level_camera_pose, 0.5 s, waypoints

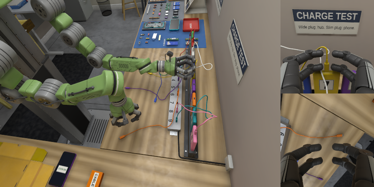R -144 630 350, 1 100 1, -95 1 -31, 23, tips 18 -20 130, 18 19 131, -18 19 130, -18 -19 131. L 192 567 577, 98 -2 -19, -19 1 -98, 18, tips 18 17 130, 18 -16 130, -18 -17 130, -18 17 131. Base. Camera 756, -11 78 61, 99 14 0
R464657338501600501405501469023t500500500i500500500m500500500r500500500 L548642394598498481481501402018t500500500i500500500m500500500r500500500 B500500500

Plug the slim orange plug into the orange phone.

R460665335501600501445502416021t500501500 L535639397598507482482501402064t500522510i500476511m500477511r500523511 B500501500
